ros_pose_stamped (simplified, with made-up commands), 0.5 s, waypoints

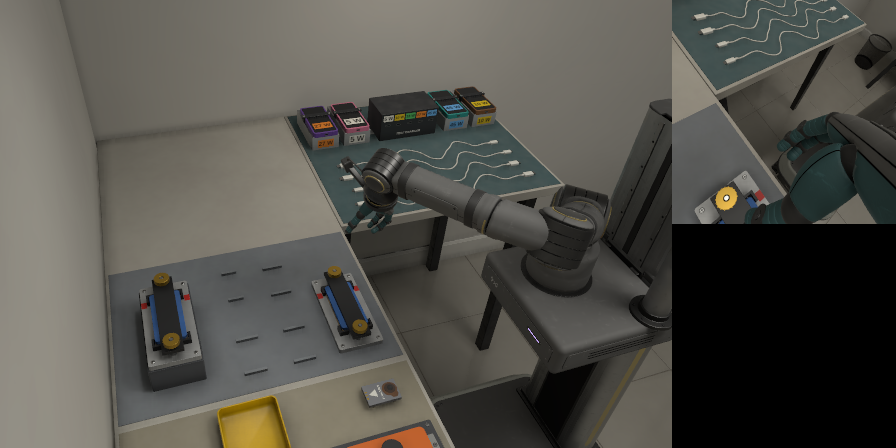R 452 -161 181, 46 -19 -87, -86 -33 -38, 59, tips 13 4 104, 20 75 105, 5 76 105. Base. Camera 838 715 988, -27 -72 -64, -95 32 4
pose: {position: {x: 0.4524, y: -0.1614, z: 0.1812}, orientation: {x: -0.776, y: 0.577, z: -0.248, w: 0.063}}
gripper: {position: 0.0594}
thumb: {thumb_x: 0.0129, thumb_y: 0.0036, thumb_z: 0.1045}
index: {index_x: 0.0200, index_y: 0.0753, index_z: 0.1053}
middle: {middle_x: 0.0051, middle_y: 0.0758, middle_z: 0.1048}
base: {forward: 0.0000, left: 0.0000, turn_left: 0.000}

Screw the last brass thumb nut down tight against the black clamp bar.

finished: true
